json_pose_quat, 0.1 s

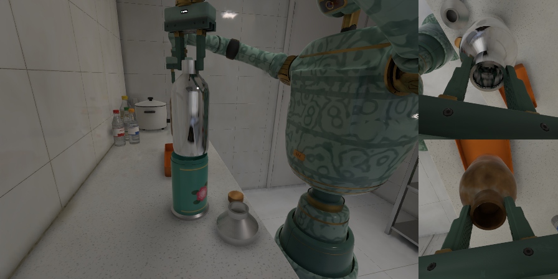R 527 -356 365, 0 0 -100, 100 -1 0, 42. L 527 39 436, 0 1 -100, 80 -60 -1, 41. Base. Camera 585 541 412, -20 -93 -31, -98 21 2
{"right": {"position": [0.527, -0.356, 0.365], "rotation": [0.002, -0.709, -0.705, 0.000], "gripper": 0.042}, "left": {"position": [0.527, 0.039, 0.436], "rotation": [0.005, -0.894, -0.449, -0.003], "gripper": 0.041}, "base": [0.000, 0.000, 0.000]}

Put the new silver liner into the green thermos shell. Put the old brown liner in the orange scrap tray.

{"right": {"position": [0.527, -0.391, 0.343], "rotation": [0.000, -0.709, -0.705, -0.002], "gripper": 0.031}, "left": {"position": [0.525, 0.022, 0.435], "rotation": [0.004, -0.892, -0.452, -0.006], "gripper": 0.031}}
